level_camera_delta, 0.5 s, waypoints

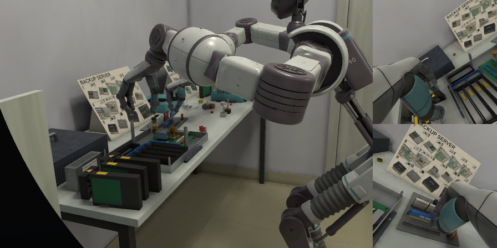R -72 450 1749, -11 99 3, -89 -11 45, 0, tips 21 48 152, 25 68 155, 9 55 79. L -160 309 1228, -1 100 0, 92 1 -39, 63, tips 22 -17 153, 30 -99 154, 6 -100 154. Base. Camera 1325, -1 29 96, 100 4 0

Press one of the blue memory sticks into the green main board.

R492454445500468499500t506531486i506468484m500500500 L500500500t500500500i500501500m500500500 B500500500
